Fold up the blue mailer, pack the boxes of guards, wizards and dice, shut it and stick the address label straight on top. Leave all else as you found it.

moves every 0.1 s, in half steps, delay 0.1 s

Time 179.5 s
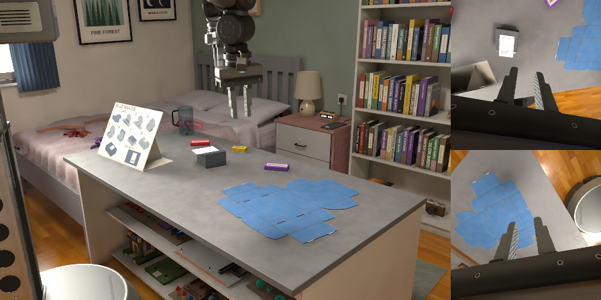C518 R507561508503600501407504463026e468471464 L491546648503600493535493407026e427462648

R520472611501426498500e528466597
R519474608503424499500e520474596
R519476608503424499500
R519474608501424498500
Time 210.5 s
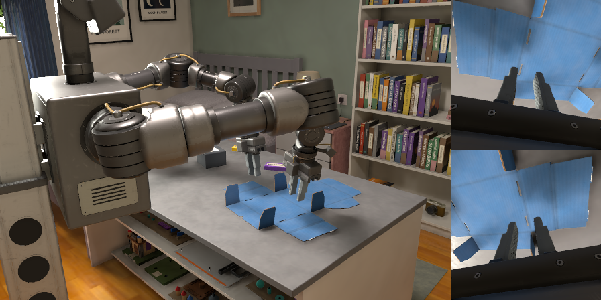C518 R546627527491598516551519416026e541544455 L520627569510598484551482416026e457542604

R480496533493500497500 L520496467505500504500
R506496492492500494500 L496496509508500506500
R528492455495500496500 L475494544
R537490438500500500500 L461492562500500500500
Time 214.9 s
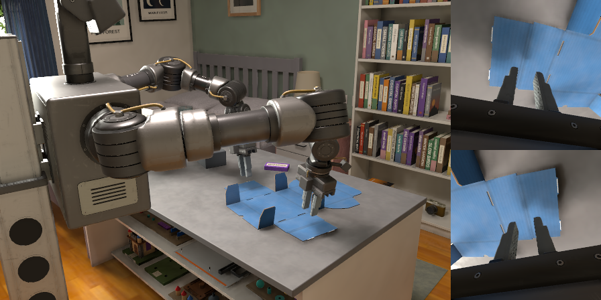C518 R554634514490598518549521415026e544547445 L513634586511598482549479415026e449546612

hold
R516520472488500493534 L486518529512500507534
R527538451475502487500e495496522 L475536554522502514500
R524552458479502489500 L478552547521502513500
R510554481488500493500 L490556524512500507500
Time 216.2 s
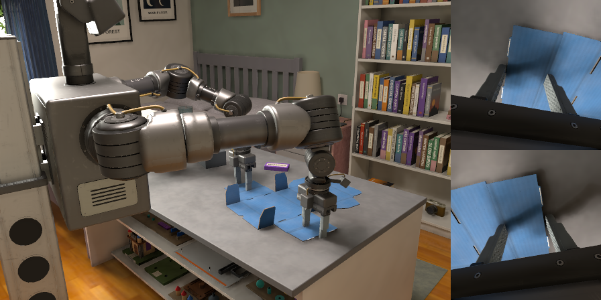C518 R557648509498600504550505413061e543553453 L510648591502600496549495413061e455552607

R497498507498500499500 L505498493502500501500
R497496507493500497500 L505496493507500505500
R496492509488500493500 L503494493512500507500
R494490508488500493500 L503490493512500507500
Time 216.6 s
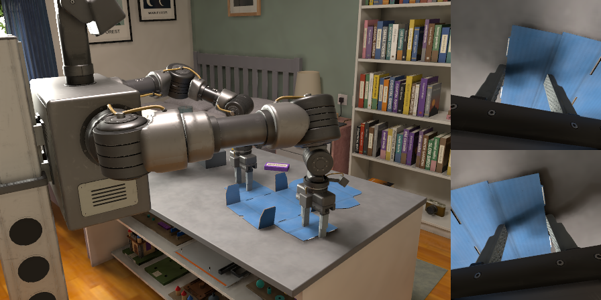C518 R557648509499600501549501413061e542552455 L510647591500600499550499413061e457551605

R493482510498500499500 L505484489502502501500
R493474512510500507500 L507474488490502493500e487478514
R491464516521500511500 L510464482479500487500
R487458521527500514500 L513456479474500485500
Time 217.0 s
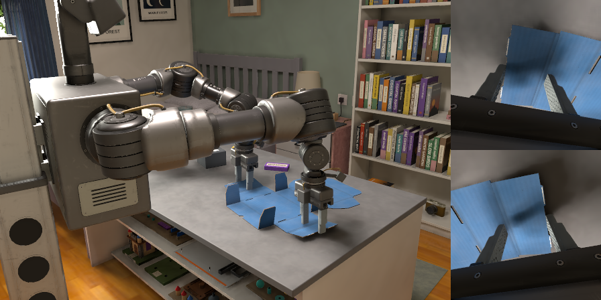C518 R556645510501600497549497413061e541550458 L510645590498600503549503413061e458549603

R485460526526498515500 L515460474474500485500
R482462532522498514500 L519462471478502486500
R481468533518500510500 L519470467482502490500
R482478532514500508500 L519478467485502494500
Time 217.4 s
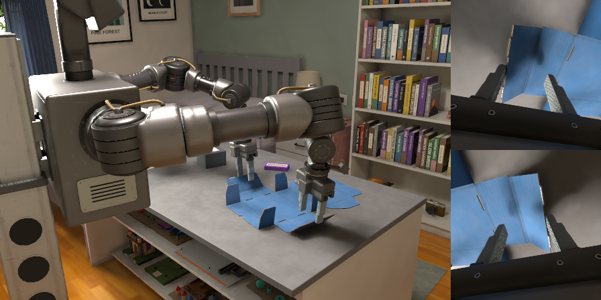C518 R554636513493599512549514414061e543546450 L512636587507599488549486414061e452545609

R488488523 L514488478491500496500
hold
hold
L502500496
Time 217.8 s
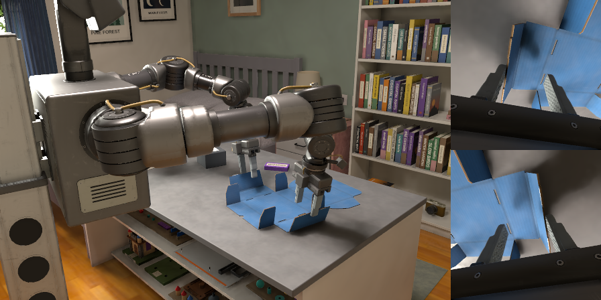C518 R552633517490598517548520415061e544546449 L515633583510598483548480415060e452545609

hold
R508502486504500502466 L492502514496500498466
R526504455507500503500 L474506545493500495500
R537518433510500507500 L461518566490500493500
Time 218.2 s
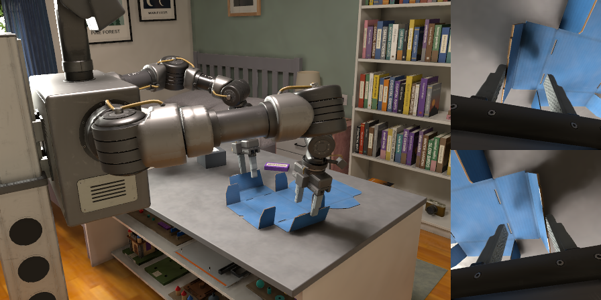C518 R553634516490598518548521415060e544546448 L514634584510598482548480415060e451545610

R536536435514500508500 L462536564486500492500
R527552453514500508500 L473552547484500491500
R515558476512500507500 L487558525488500493500
R501546498509500504500 L499546502492500494500
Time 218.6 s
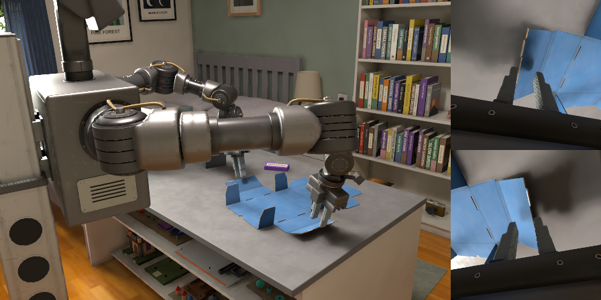C518 R559640504485595526547530417027e546552433 L508640595515595474547470417027e440551619

R491524516 L509522484
R486498522502500501500 L511498479
R487478521 L510476481
R490464518 L510464481
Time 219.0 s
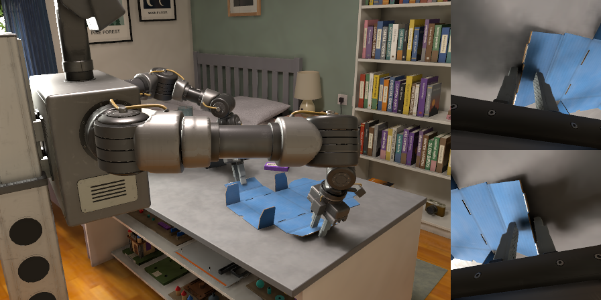C518 R558646506483594530546534418027e546557433 L509646594517594470546466418027e439556619

R485458524 L515458476
R480458533498500499500 L519460465501500503500
R475460544494500498500 L525462456505500504500
R471460553492500494500 L529462447508500506500
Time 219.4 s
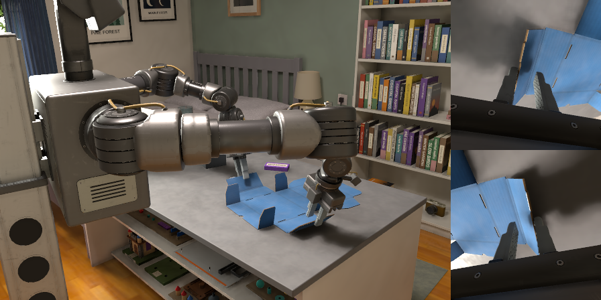C518 R556638510483594529546534418027e546553435 L511638590517594471547466418027e441551618

R465460561488500493500 L532460440512500507500
R461460566484500491500 L537460433516500509500
R459462572482498490500 L540462426518502510500e577456422
R457472575486500492500 L543472425514502508500
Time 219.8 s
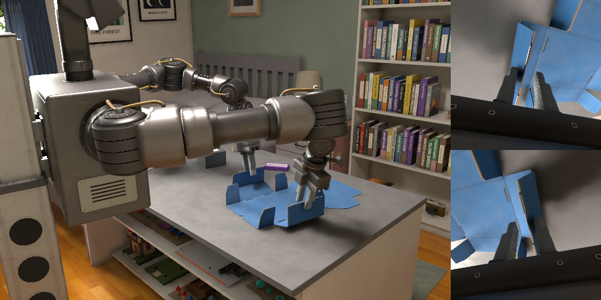C518 R550630521488597521548525416027e543546449 L517630579512597479548476416027e452545609

R456484577493500495500 L544484423
R468494556495500496500 L531494443506500502500
R490496518492500494500e483486534 L509496484507500503500
R515494474e500480496 L484496528507500503500
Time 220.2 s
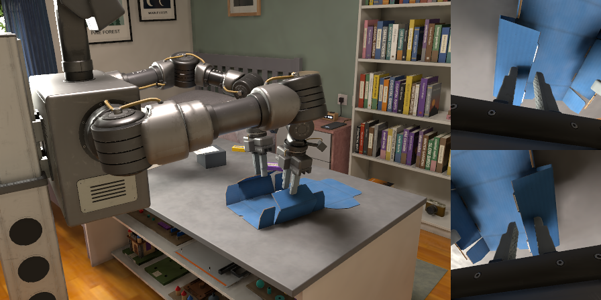C518 R542626535492599514549517414027e537543466 L525626565508599486548484414027e464541595

R532492444 L468494556
R541494430501500503500 L459494570498500499500
R542492427505500504500 L460492574494500498500
R538484431 L461484570496500498500
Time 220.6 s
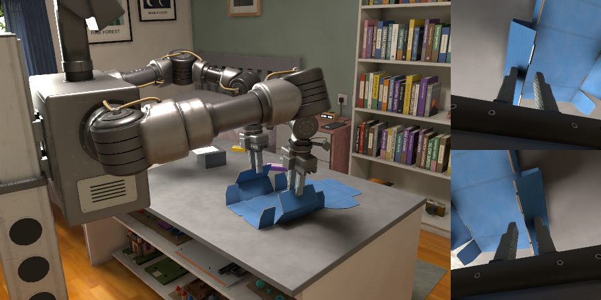C518 R547625526493599512549513414027e539540460 L520625574507599489549487414027e459539601

R535466439500500500500 L465466561
R526462455 L473462543504500502500
R513476475496500498500 L486476522
R502494494498500499500 L497494507501500503500
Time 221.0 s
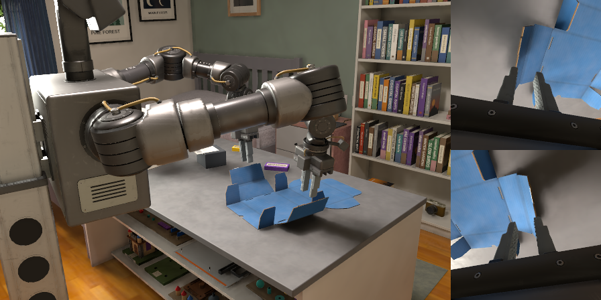C518 R554620514493599513549515414027e543536448 L513620586508599487548485414027e450535609

hold
hold
hold
hold
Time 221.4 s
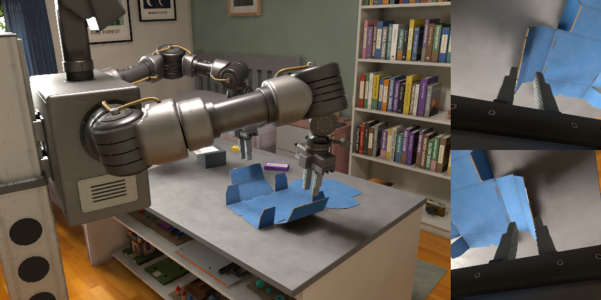C518 R554619513493599512549514414027e542536448 L513619587507599488549486414027e450535609

R486504527498538510522 L493506480501474503540
R472508555498576521500e491514542 L486512461502450505540
R460510574497598527500e489522552 L481514448502436505540e507502494
R462506573498600525500 L480512450504436506537e512492488
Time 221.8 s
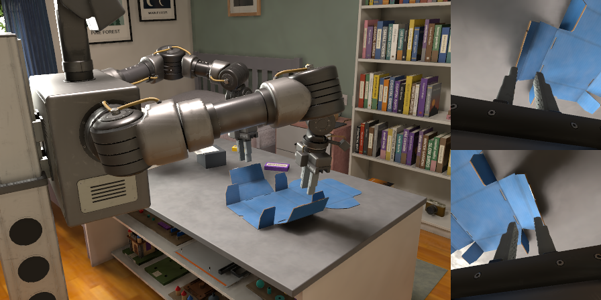C518 R552620518489599513525516405029e542537452 L511620583507599490562488423033e450536609

R462506573498600525500 L481512448504436506500e515494485
R465510572497600527500 L481512448501436507500e520492478
R465516577497600527500 L480514450501436507500e520492478
R464524578498596525500 L481512453501436507500e524500475
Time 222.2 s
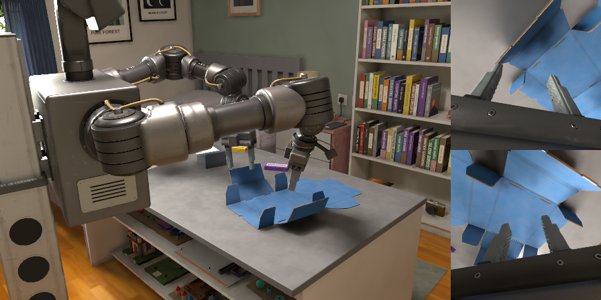C518 R544621533484596521456512411049e540544460 L507623573506600495590492457070e453535606

R465546572498578521500 L480514450503436508500e525494472
R469568563500556515500 L481514448503436508500e529496467
R474586550501530509500 L481512448503436508500e529502467
R480588537 L480518450501440507500e526502470
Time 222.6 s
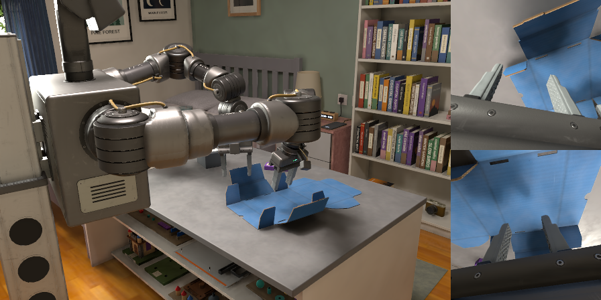C518 R538630548483594529415501447049e536555469 L504625563503600499600497499070e458534601

R489574521 L485536470501460503500e521512476
R496552509 L491554490e513526490
R500532500 L497560503500496500500
R501526498 L499550506
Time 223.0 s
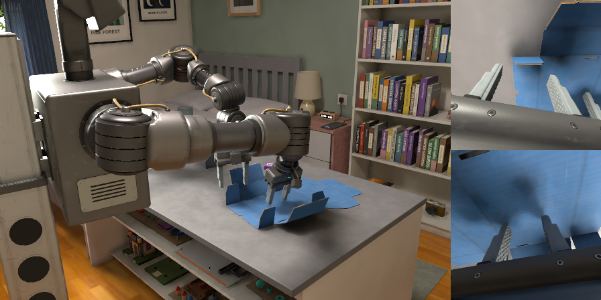C518 R535644553483594530413500451049e532565475 L501632557500600500596500527070e462537596

R501522498 L508528508
R501524498 L516510509
R501526498 L521502511
L519500512
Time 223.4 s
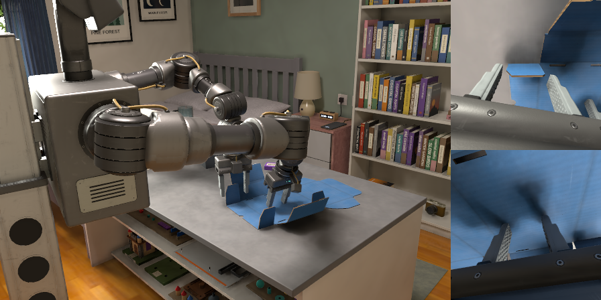C518 R535647553483594531413500451048e532567475 L502639558500600500596500528070e463542596

L522492514494500498500
L530482517490498493500
L533476520487496490500
L534478521487494490500
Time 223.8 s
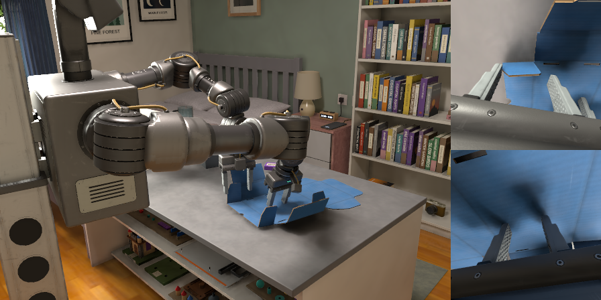C518 R535647553484594531412501452048e532567475 L505637560501600497596500528072e462541597

L538480523487492490500
L540484524488492493500
L542490524490488493500
L542498524493486497500
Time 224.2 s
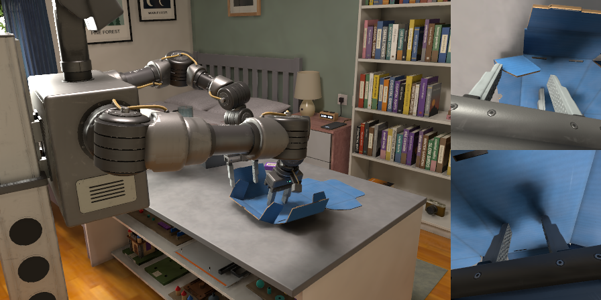C518 R536647553484594531412500452048e532567475 L511632563506599488594499533071e458541602

L542506524496484498500
L542512524500484500500
L540520524502484501500
R494516498 L534526523504486502500
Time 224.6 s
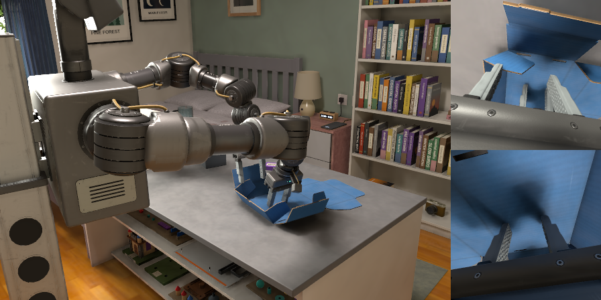C518 R536647553484594531412500452048e532567475 L518631568507599484591500542071e460542601

R490466493 L522528516502490501500
R481414490 L510528507
R467390481500500500500
R443416469e526448459 L497514497503500497500
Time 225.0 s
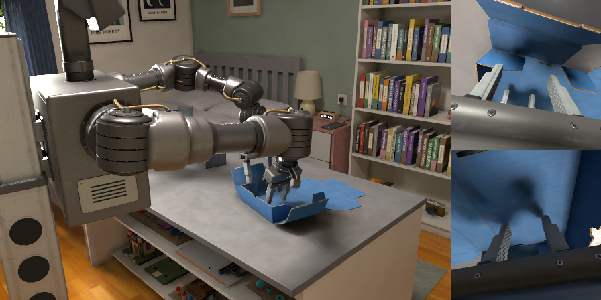C518 R534640552483594530413500452049e534563472 L523634571506599485587502549070e462544598

R433472463497500503500e518476462
R437518464e512508472 L498512499
R462562477498498506500e504538486
R488580493498498506500
